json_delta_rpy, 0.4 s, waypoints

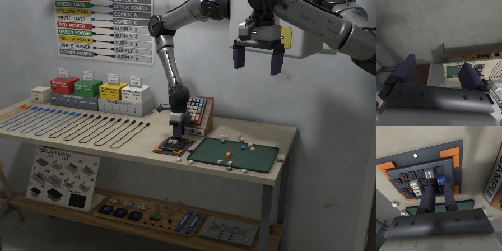R 53 -411 54, 0 0 -100, -95 -30 0, 22. L 523 225 537, 0 0 -100, 0 -100 0, 94. Base. Camera 1516 783 800, -74 -58 -35, -62 79 1

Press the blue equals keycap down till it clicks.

{"right": {"position": {"x": 7.9, "y": 2.0, "z": -6.6}}, "left": {"position": {"x": 0.2, "y": 0.0, "z": 0.2}}}
